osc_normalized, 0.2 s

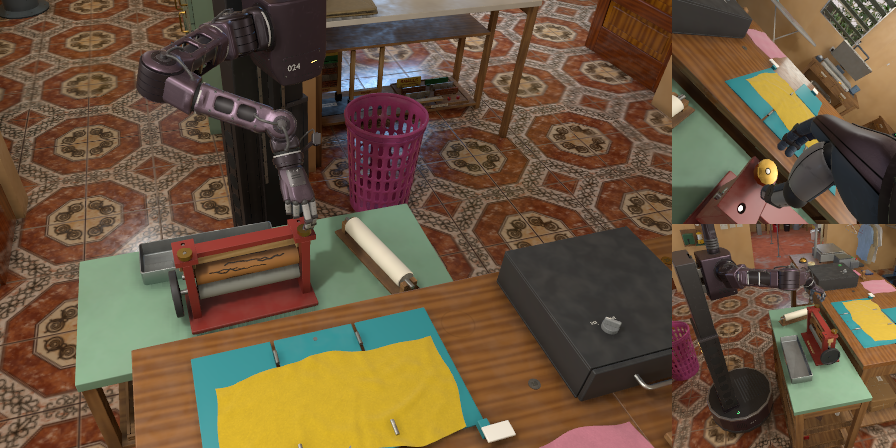R 518 -260 246, 0 0 -100, 98 -22 0, 44, tips 13 11 104, 20 67 105, 5 68 105, -8 33 56, -18 33 50. Base. Camera 1332 -777 1080, -60 45 -66, 58 81 2

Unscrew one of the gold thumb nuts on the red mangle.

[0.009, 0.000, -0.110, 0.000, 0.000, 0.000, -0.08, 0.000, 0.000, 0.000, 0.000, 0.000, 0.000, 0.000, 0.000, 0.000, 0.000, 0.000, 0.000, 0.000, 0.000, 0.000, 0.000, 0.000, 0.000]
